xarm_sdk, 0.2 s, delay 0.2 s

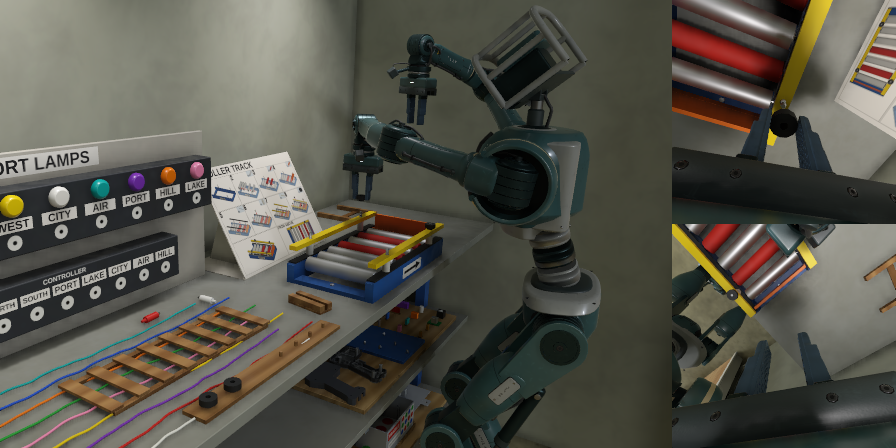R 371 -219 1207, 0 -1 -100, 83 -56 0, 32. L 499 -142 982, 0 0 -100, 100 -4 0, 29. Base. Camera -39 1488 1365, 34 -90 -27, -93 -36 4
right.set_servo_cartesian([370.5, -219.3, 1206.8, 179.9, 0.3, 55.8])
right.set_gripper_position(248)
left.set_servo_cartesian([498.7, -142.0, 981.8, 179.8, 0.1, 87.6])
left.set_gripper_position(221)
base.move(0.0, 0.0, 0.0)

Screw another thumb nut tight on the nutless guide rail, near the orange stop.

right.set_servo_cartesian([370.5, -219.1, 1207.0, 179.9, 0.4, 55.8])
left.set_servo_cartesian([498.5, -140.7, 953.2, 179.9, 0.2, 87.6])
left.set_gripper_position(124)
